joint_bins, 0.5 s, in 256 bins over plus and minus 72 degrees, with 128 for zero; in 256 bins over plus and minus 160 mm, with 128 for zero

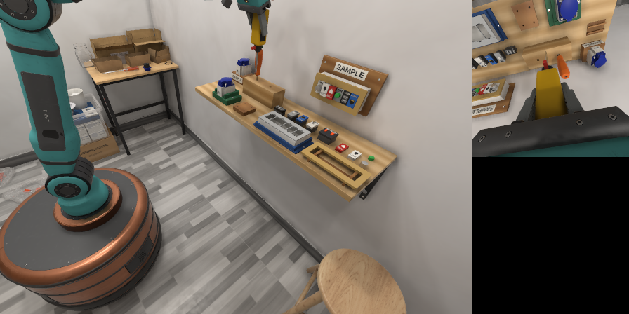R joints 4 10 73 8 73 -20, 839 -24 1125, 42 11 -90, -25 97 0, 42. Base. Camera 421 -776 1290, 31 67 -67, 92 -39 4

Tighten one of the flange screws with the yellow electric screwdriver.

122 117 146 126 121 132 74 128 128 128
